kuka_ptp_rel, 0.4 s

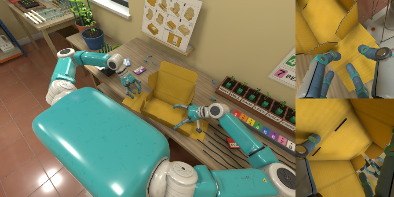R joints 62 70 -59 117 114 -53 -48, 403 -142 58, -7 70 -71, -8 70 71, 103, tips 0 -64 122, 100 0 105, 0 53 123, -93 0 110. L joints 57 67 -47 131 -88 64 -99, 371 141 71, 6 -57 -82, -99 -15 3, 70, tips 0 42 123, 19 0 125, 0 -41 125, -12 0 123. Torso joints 313. Base. Camera -51 -229 733, 51 34 -79, 59 -81 3

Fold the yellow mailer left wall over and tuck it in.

R: PTP_REL {A1 -0.05, A2 -0.06, A3 -0.06, A4 -0.04, A5 -0.06, A6 0.04, A7 -0.03}
R: GRIP(123.3)
L: PTP_REL {A1 4.89, A2 0.71, A3 -3.02, A4 0.10, A5 0.55, A6 6.28, A7 31.96}
L: GRIP(44.2)
L: SET_thumb({thumb_x 0.0, thumb_y -11.5, thumb_z -6.2})
L: SET_index({index_x 54.9, index_y 0.0, index_z -20.3})
L: SET_middle({middle_x 0.0, middle_y 8.6, middle_z -4.5})
L: SET_ring({ring_x -63.3, ring_y 0.0, ring_z -20.2})
